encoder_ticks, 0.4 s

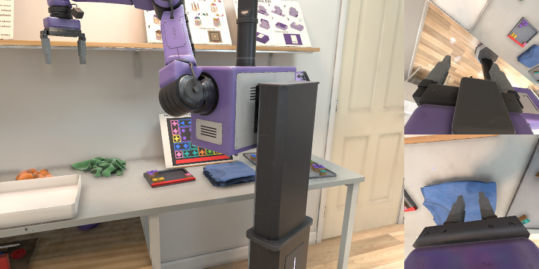R joints 110 80 42 125 54 76 43, 372 -329 90, 1 0 -100, -31 -95 -1, 34. L joints 159 -15 -48 83 63 -114 -6, 442 408 539, 0 0 -100, 0 -100 0, 94. Torso joints 829. Base. Camera -539 753 526, 70 -67 -23, -69 -72 0
3298,2956,2524,3467,2666,2910,2541,34,3856,1872,1499,2995,2769,752,1984,94,829,0,0,2048

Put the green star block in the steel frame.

3294,3219,2584,3401,2611,3013,2193,34,3855,1872,1498,2996,2768,754,1982,94,830,0,0,2048
